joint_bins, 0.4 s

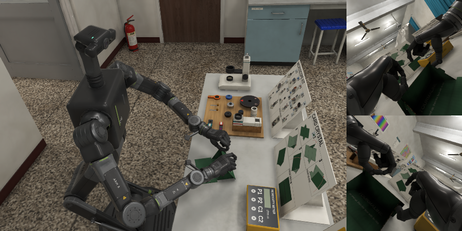R joints 26 32 -49 91 -21 -7 61, 554 -68 88, 59 39 -71, 59 39 71, 42, tips 14 8 117, 15 85 118, 6 43 74, -10 40 66, -21 39 60. L joints 37 33 -66 90 -52 -13 100, 544 19 91, 56 -44 -70, -55 44 -71, 0, tips 17 -42 104, 19 -53 107, 7 -43 68, -10 -41 61, -21 -40 55. Torso joints 315. Base. Camera 430 -951 1119, -10 77 -63, 99 6 -9

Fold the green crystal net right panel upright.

128 130 129 128 129 130 128 108 129 128 128 128 128 128 128 128 128 128 128 128 128 128 128 128 128 128 128 128 128 128 0 128 128 128 128 128 128 128 128 128 128 128 128 128 128 128 128 128 128 128
